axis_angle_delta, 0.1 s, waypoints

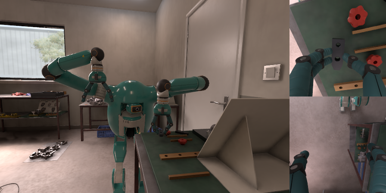R 369 -200 1083, 0 0 -100, 0 100 0, 126, tips 0 -75 146, 12 74 147, -12 74 147. L 458 132 926, -2 -2 -100, 26 97 -2, 21, tips 0 19 145, 12 -19 146, -12 -19 146. Base. Camera 1124 -63 1178, -98 15 -10, 15 99 2

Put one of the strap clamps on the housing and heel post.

right position: 0.0 0.1 0.0; rotation: -0.98 0.18 0.02 0.1
left position: 0.5 5.2 2.1; rotation: -0.03 -0.05 -1.00 8.0; gripper: 0.7; thumb: 0.0 -1.3 -0.6; index: 0.0 1.1 -0.4; middle: 0.0 1.1 -0.4
base: 0.0 0.0 0.0
